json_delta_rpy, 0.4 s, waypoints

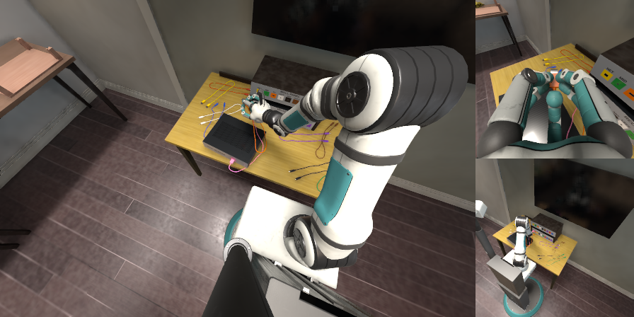R 541 381 1046, 50 79 -34, 35 -55 -76, 19, tips 0 -17 146, 15 -5 147, 10 10 144, 12 -17 93, -15 -7 145. Base. Camera -2 211 1637, 39 16 -91, 37 -93 0

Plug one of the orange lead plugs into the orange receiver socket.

{"arm": {"position": {"x": 42.5, "y": -39.2, "z": 68.8}, "rotation": {"roll": 12.8, "pitch": -8.1, "yaw": -8.2}, "grip": 0.02, "thumb": {"thumb_x": 0.0, "thumb_y": 0.1, "thumb_z": 0.0}, "index": {"index_x": -0.2, "index_y": 0.1, "index_z": -0.1}, "middle": {"middle_x": -11.5, "middle_y": -10.1, "middle_z": -9.0}, "ring": {"ring_x": -0.1, "ring_y": 0.3, "ring_z": 0.5}, "little": {"little_x": 13.6, "little_y": 7.2, "little_z": -8.1}}, "base": {"forward": 0.0, "left": -0.4, "turn_left": 0.0}}
